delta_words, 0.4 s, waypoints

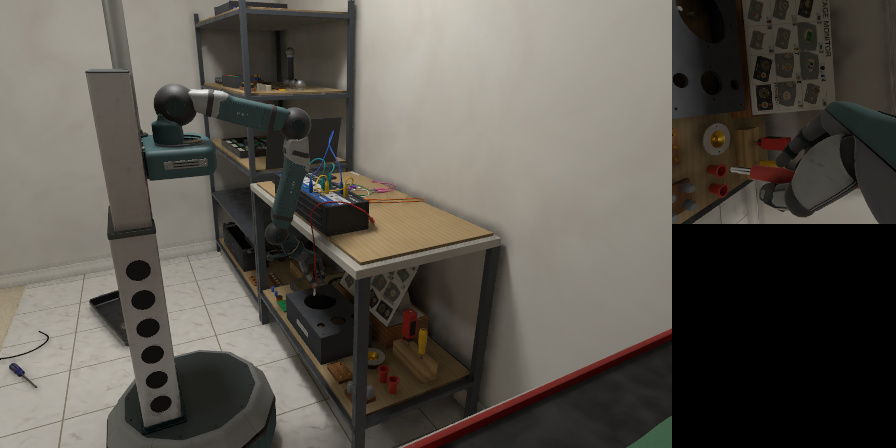R -57 727 1370, 38 85 -36, 59 7 81, 12, tips 15 28 124, 15 66 125, 7 44 74. Base. Camera 1339, 0 35 94, 100 0 0

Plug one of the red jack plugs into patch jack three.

R left 17 up 10 near 1 tipaway 1 tipright 2 open 1t500500500i500500500m500500500 B500500500
